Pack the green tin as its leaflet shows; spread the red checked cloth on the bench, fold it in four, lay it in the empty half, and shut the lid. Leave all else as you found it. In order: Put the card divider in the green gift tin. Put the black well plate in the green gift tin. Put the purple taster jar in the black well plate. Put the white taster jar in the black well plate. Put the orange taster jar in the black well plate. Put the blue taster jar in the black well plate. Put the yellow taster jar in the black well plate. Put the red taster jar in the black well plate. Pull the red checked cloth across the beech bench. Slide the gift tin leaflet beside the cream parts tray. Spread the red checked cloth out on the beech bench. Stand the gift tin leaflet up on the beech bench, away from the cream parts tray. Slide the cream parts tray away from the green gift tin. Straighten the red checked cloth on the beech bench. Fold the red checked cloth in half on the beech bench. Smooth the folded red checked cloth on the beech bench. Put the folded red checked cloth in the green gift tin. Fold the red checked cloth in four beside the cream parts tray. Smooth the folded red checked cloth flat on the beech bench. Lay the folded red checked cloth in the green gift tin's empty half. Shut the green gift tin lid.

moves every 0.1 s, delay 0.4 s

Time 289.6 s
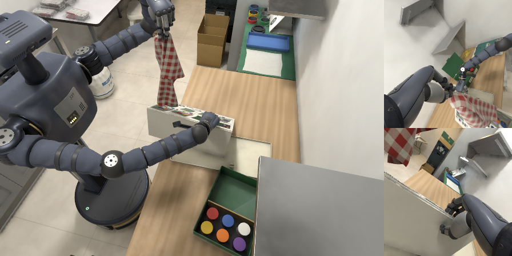C554 R517705406512595530536468588033t516523624i520571625m504572625r488570622l472569609e434663334 L473609436514597478449526582000t512461625i526454624m507448626r490457556l478458551e450638504

hold
Rt499507499m500496499r500500501
hold
hold
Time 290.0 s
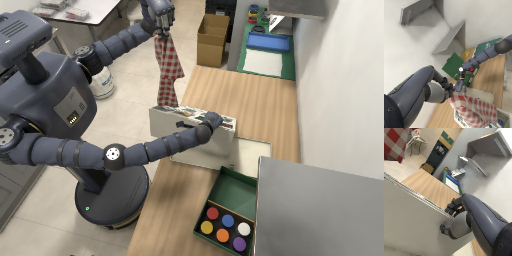C554 R520704405512595530536468588032t516523624i521570625m504571625r487569621l472567609e435662340 L473609436514597478449526582000t512461625i526454624m507448626r490457556l478458551e450638504

Rt500505499m500497499r500499499
Rt500501500i500499500m500499500
Rt500499500i500501500m500501500r500501500l500501500
Rt500498500i500502500m500502500r500503500l500503500
Rt500497500i500504500m500504500r500504500l500504500
Rt500495500i500504500m500505500r500505500l500505500
Rt500492500i500510500m500509500r500509500l500513500
Ri500507500m500506500
Ri500504500l501507500
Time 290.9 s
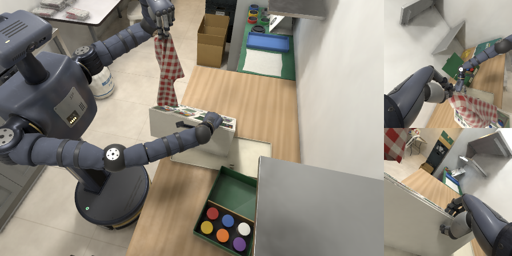C554 R520704405512595530536468588034t516522624i521571626m504572625r488571622l472568609e435662340 L473609436514597478449526582000t512461625i526454624m507448626r490457556l478458551e450638504

Rl501502500
Ri500499500
hold
R500498500
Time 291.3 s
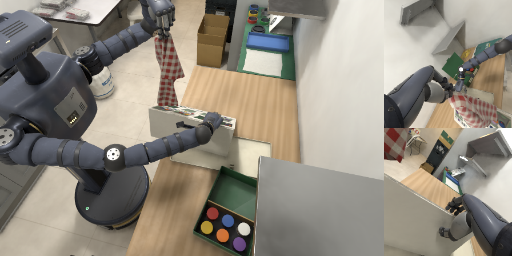C554 R520705405512595529536468588050t515515624i521581626m504581625r488580622l472581609e435662340 L473609436514597478449526582000t512461625i526454624m507448626r490457556l478458551e450638504

R499491497
R497483494
R496476491m500499500
R493475487
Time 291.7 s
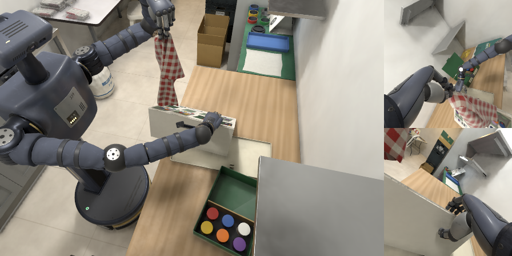C554 R520705405512595529536468588052t515514624i521581626m504581625r488581622l473583609e435662340 L473609436514597478449526582000t512461625i526454624m507448626r490457556l478458551e450638504

R486479475
R478487463e486494444
R473492455
R471495452 L500498497
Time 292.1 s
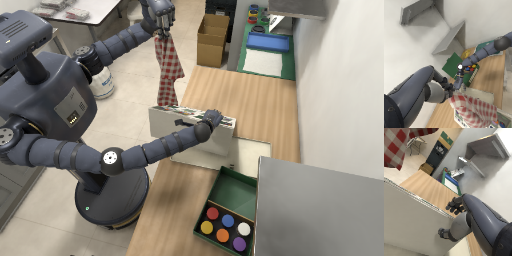C554 R519697403512595529536468588052t515514624i521580626m504581625r488581622l473583609e435659335 L473609436514597478449526582000t512461625i526454624m507448626r490457556l478458551e450638504

R470496452 L502491493
R470496453e472500453 L505483486
R471497453e470498457 L508474475e509472478
R471498452e469499461 L509469464e509466472
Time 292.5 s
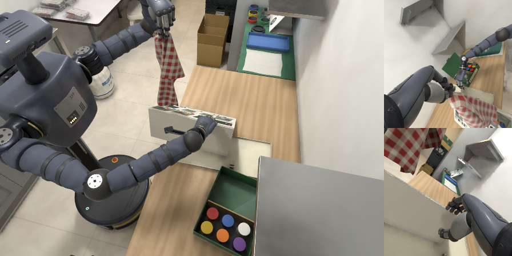C554 R509691387513595529537468587052t515514624i521580626m504580625r488581622l473583609e430657315 L473609436514597478449526582000t512461625i526454624m507448626r490457556l478458551e450638504

R472500451499500501500 L506475455e511472467
R473501451498501501500 L502487449e512481466
R474505451498501502500 L500497447
R476507452497501503500 L498502447
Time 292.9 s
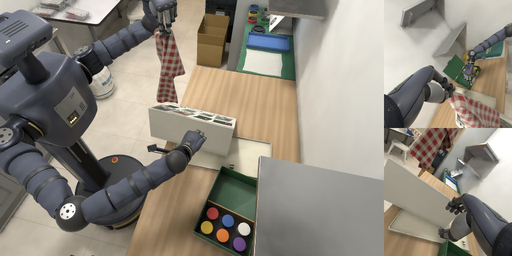C554 R497690367513595529537468587052t515514624i521580626m504580625r488581622l473583609e418657294 L476601429513597478449525582000t512461625i526454624m507448626r490457556l478458551e453632498

R478510452496502503500 L498505447
R479512452495503503500 L498507447
R480516452494503504500e471497484 L498510448500501500500
R481517453494504504500e476495487 L499514450501501501500
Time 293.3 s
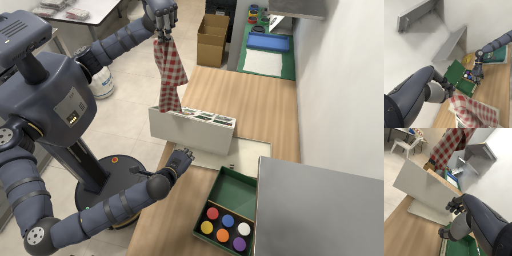C554 R485691346512596527538471588052t515514624i521580626m504580625r488581622l473583609e403657279 L477596407513597479449525582000t512461625i526454624m507448626r490457556l478458551e458622483

R482518453493504504500 L500518454502501501500
R483519453493504504500 L500522457502501501500
R483520453493504504500 L500526460503502502500
R483520453493504503500 L501529463504502502500e503506476
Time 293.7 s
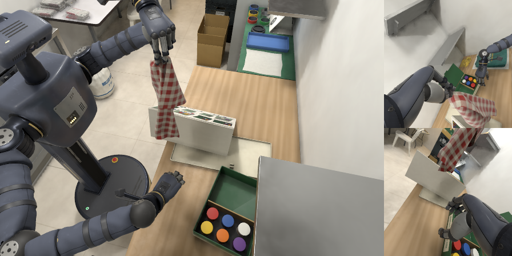C554 R477697325509598519543479588052t515514624i521580626m504580625r488581622l473583609e391657272 L476599384513597479450524583000t512461625i526454624m507448626r490457556l478458551e461619468

R483520453493504504500 L502530465504502502500e502507478
R484518455493504504500 L502532468504502502500
R487514464494504503500 L502534470504502502500
R491510475496503502500e492498498 L502534471504502503500
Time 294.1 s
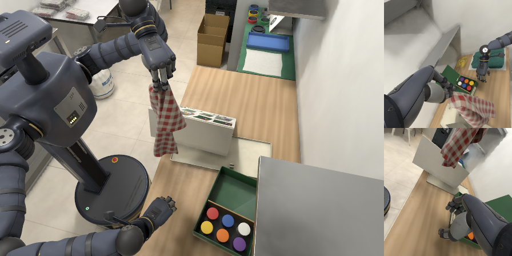C554 R469705304504600509550490586052t515514624i521580626m504580625r488581622l473583609e381657267 L476609366510598484451519585000t512461625i526454624m507448626r490457556l478458551e463621455

R495505488e497497499 L502534471504502503500
L502533471505502502500
L502528476504502502500
L501520482503501501500
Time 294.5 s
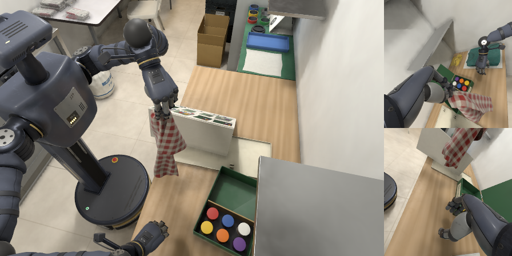C554 R462712286500600500555500584052t515514624i521580626m504580625r488581622l473583609e374658265 L477624352506599490453512588000t512461625i526454624m507448626r490457556l478458551e464624445

L500511491
L500503498500500500500
hold
hold
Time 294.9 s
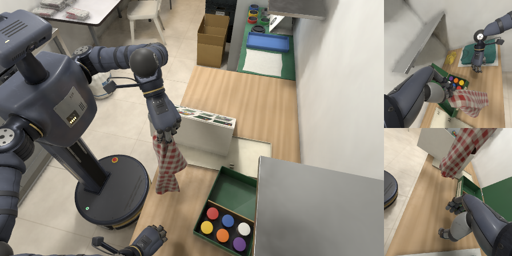C554 R462713284499600499555501583052t515514624i521580626m504580625r488581622l473583609e373657265 L478637341502600497455504589000t512461625i526454624m507448626r490457556l478458551e464629435

hold
hold
R500500500
hold
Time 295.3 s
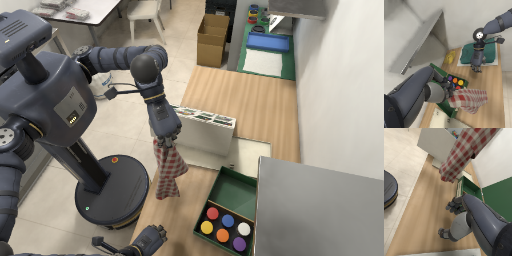C554 R462713285499600499555501583052t515514624i521580626m504580625r488581622l473583609e373657265 L478638340502600497455503589000t512461625i526454624m507448626r490457556l478458551e464630433

hold
hold
hold
hold
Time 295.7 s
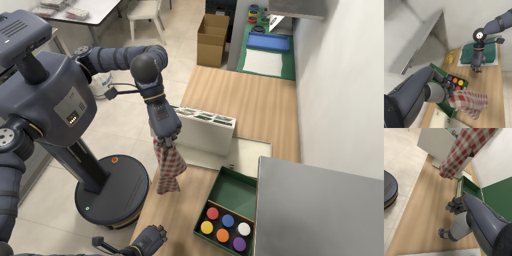C554 R462713284499600499555501583052t515514624i521580626m504580625r488581622l473583609e374657265 L478638340502600497455503589000t512461625i526454624m507448626r490457556l478458551e464630433

hold
hold
hold
hold
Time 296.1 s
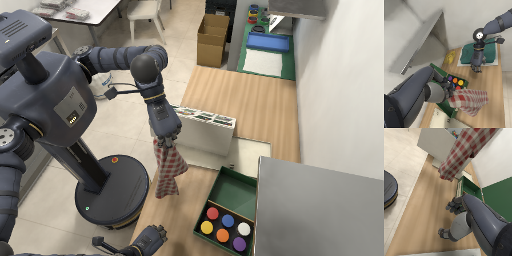C554 R462713284499600499555501583052t515514624i521580626m504580625r488581622l473583609e374657265 L478638340502600497455503589000t512461625i526454624m507448626r490457556l478458551e464630433

hold
hold
hold
hold
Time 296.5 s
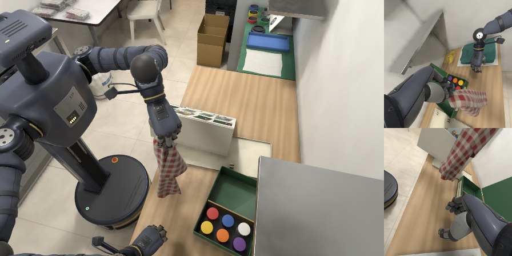C554 R462713284499600499555501583052t515514624i521580626m504580625r488581622l473583609e374657265 L478638340502600497455503589000t512461625i526454624m507448626r490457556l478458551e464630433

hold
hold
hold
hold
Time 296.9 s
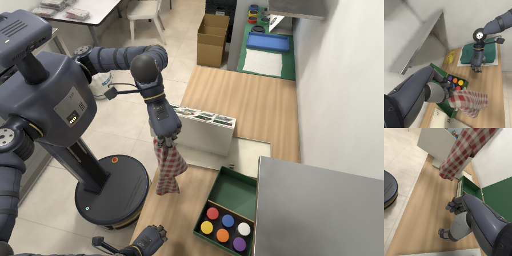C554 R462713284499600499555501583052t515514624i521580626m504580625r488581622l473583609e374657265 L478638340502600497455503589000t512461625i526454624m507448626r490457556l478458551e464630433

hold
hold
hold
hold
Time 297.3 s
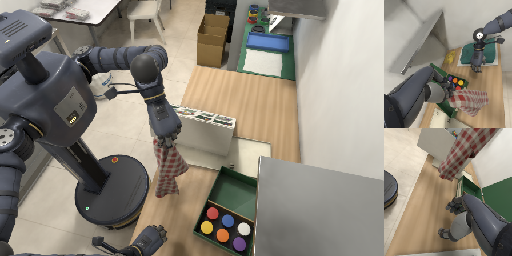C554 R462713284499600499555501583052t515514624i521580626m504580625r488581622l473583609e374657265 L478638340502600497455503589000t512461625i526454624m507448626r490457556l478458551e464630433

hold
hold
hold
hold
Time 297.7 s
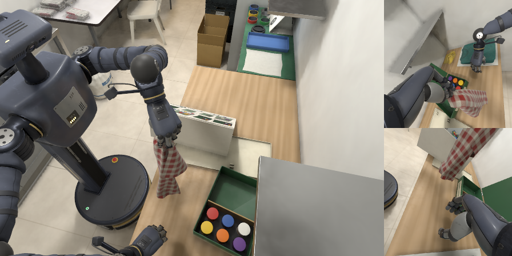C554 R462713284499600499555501583052t515514624i521580626m504580625r488581622l473583609e374657265 L478638340502600497455503589000t512461625i526454624m507448626r490457556l478458551e464630433

hold
hold
hold
hold
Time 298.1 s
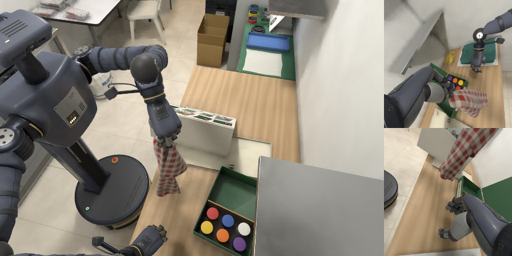C554 R462713284499600499555501583052t515514624i521580626m504580625r488581622l473583609e374657265 L478638340502600497455503589000t512461625i526454624m507448626r490457556l478458551e464630433

hold
hold
hold
hold
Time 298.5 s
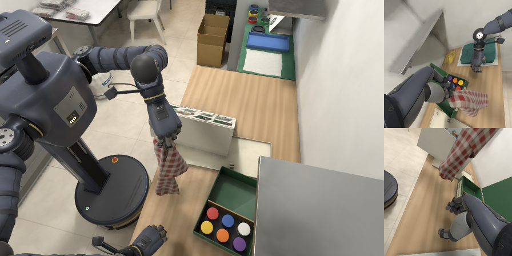C554 R462713284499600499555501583052t515514624i521580626m504580625r488581622l473583609e374657265 L478638340502600497455503589000t512461625i526454624m507448626r490457556l478458551e464630433

hold
hold
hold
hold
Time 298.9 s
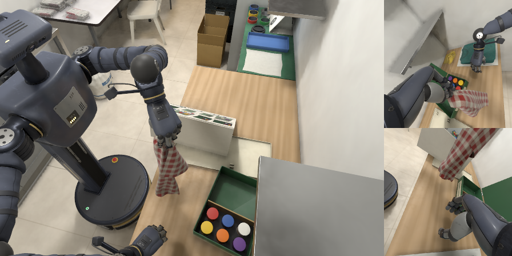C554 R462713284499600499555501583052t515514624i521580626m504580625r488581622l473583609e374657265 L478638340502600497455503589000t512461625i526454624m507448626r490457556l478458551e464630433

hold
hold
hold
Rt499496500i500505500m500502500r500498500
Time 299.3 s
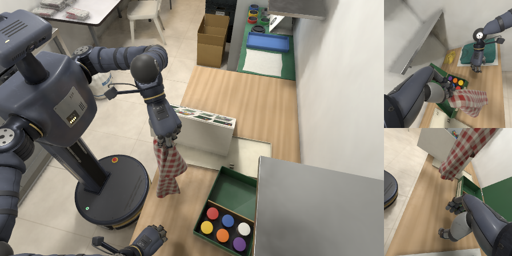C554 R462713284499600499555501583052t515514624i521580626m504580625r488581622l473583609e374657265 L478638340502600497455503589000t512461625i526454624m507448626r490457556l478458551e464630433

Rt499488501i501513501m500509501r500484494l501491500
Rt500480500i502517500m501518501r501466477l504469491
Rt500479498i502516499m502522500r502465458l507457469
Ri502513498m502516499r503478457l505469456
Rl502489463
hold
Rl500500496
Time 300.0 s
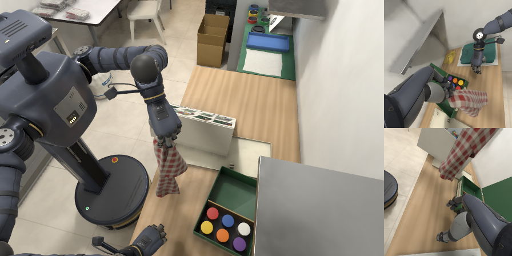C554 R462713284499600499555501583082t515498625i522596626m505594627r488553606l475559605e374657265 L478638340502600497455503589000t512461625i526454624m507448626r490457556l478458551e464630433

Rm500501500r500500498l500500498
Rt500506502i500498501m500498500r500501496l500501498
R499500501500502500500t500516502i500489501m500489500 L498506503
R497501502500506500500t500516501i500489500m500488500 L495514506
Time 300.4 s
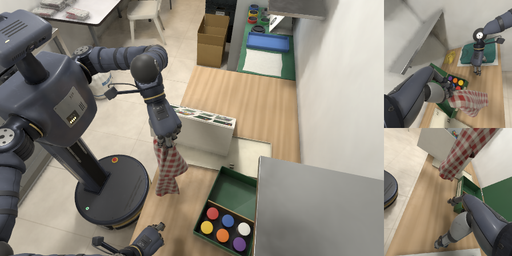C554 R462713284499600499555501583096t515488623i524604625m506606625r490539570l479538562e374657265 L478638340502600497455503589000t512461625i526454624m507448626r490457556l478458551e464630433

R495502503500511500500i500490500m500489500 L493521509
R494503505500515500500t500509499i500491499m500488500 L493523511
R493504505500517500500t500513500i500489500m500488500 L492524511
R492504504500517500500t500514500i500489500m500488500 L492523510
R492503504500517500500t500511500i500488500m500488500 L493523507
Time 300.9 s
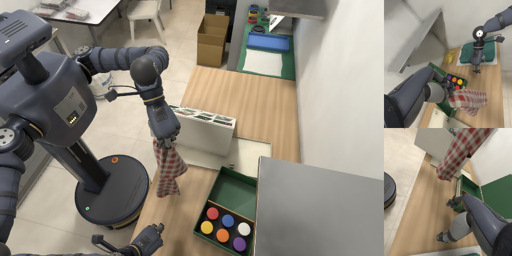C554 R461714285499600499560501580075t515504625i524593626m506595625r490540567l478539560e372657265 L476642341502600497455503589000t512461625i526454624m507448626r490457556l478458551e465632435

R493503505500517500500t501500500i500499500m500499500 L494524503e502511508
R493503505500517500500t501505499i500496499m500496499r500500498l500500499e485495498 L495522497
R493503505500517500500t500502500i500496500m500496500r500500499l501500500 L495520492
R493503504500518500500t500504499m500495499l501500500 L496518488
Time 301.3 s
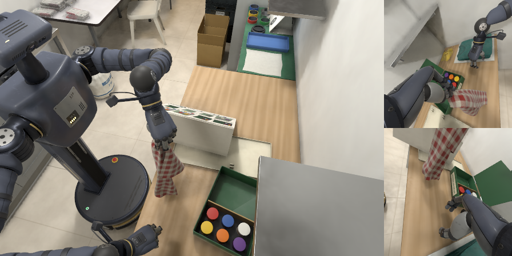C554 R458715287499600499578502563048t515517624i524580626m506580626r490540567l478539560e365656263 L473652346502600497455504589000t512461625i526454624m507448626r490457556l478458551e467639441

R492504505500518500500t500499500i500499500m500499500r500500501 L498517486
R492504505500517500500t500502500i500499500m500498500 L502516487
R492504505500517500500t500508499i500496499m500496499r500500498l500500498 L505515489
R493503505500517500500t500499500i500499500m500499500r500499500l500499500 L510513492
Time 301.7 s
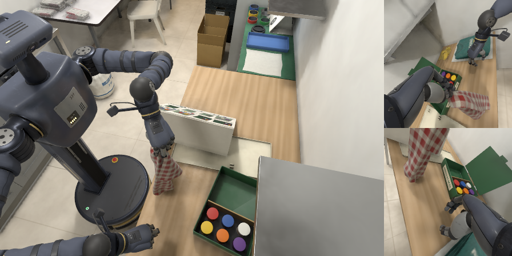C554 R455717289498600499591502541037t515521624i524574625m506574625r490540565l479539559e359654262 L471662344502600497455503589000t512461625i526454624m507448626r490457556l478458551e468643442

R493503505500518500500r500500501l500500501 L513511494
R493503505500518500500t500495501r500500501 L514510495
R493503505500517500500 L513510495
R493504505500517500500 L513511495
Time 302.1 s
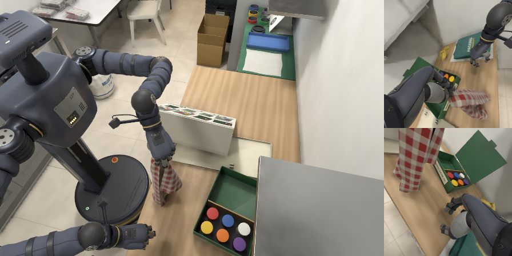C554 R452718291499600500599502516030t515526623i524571625m506571624r490540565l479539558e354654262 L472669338502600497455503589000t512461625i526454624m507448626r490457556l478458551e467647438

R493504505500518500500 L513512496
R493503505500518500500 L513512497
R492503505500517500500 L513512497
R492503505500517500500 L513512497
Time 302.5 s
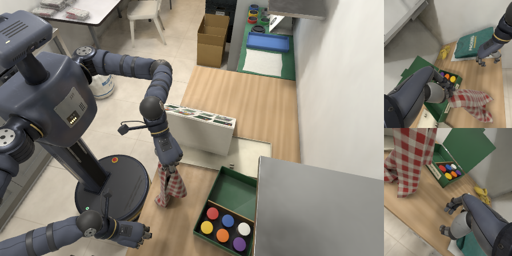C554 R449720293499600500600501491036t515521624i524572625m506572625r490540566l479539560e353655262 L478673336502600497455503589000t512461625i526454624m507448626r490457556l478458551e467650436

R493504505500517500500e509501500 L512513497
R493504505500517500500 L512513497
R493503504500517500500 L512513498
R494503504500514501500 L511512498
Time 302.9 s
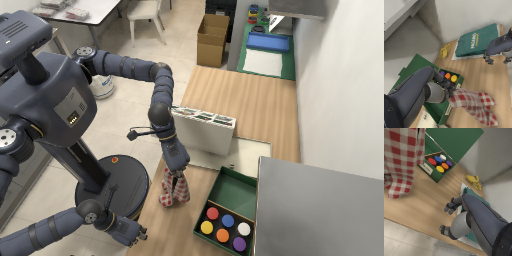C554 R445721295499600500594501465036t515521624i524572625m506572625r490540566l479539560e354656262 L484678334501600497455503589000t512461625i526454624m507448626r490457556l478458551e466652435

R496502503500510501500 L510511498
R498501502 L507506498
hold
R500500500500500500500 L500500500
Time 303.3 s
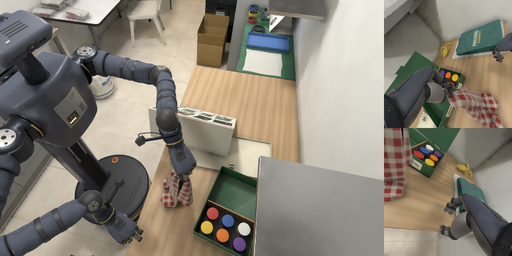C554 R442723296500600501582501443036t515521624i524572625m506572625r490540566l479539560e357657263 L489684333501600497455503589000t512461625i526454624m507448626r490457556l478458551e466655434

hold
hold
hold
hold
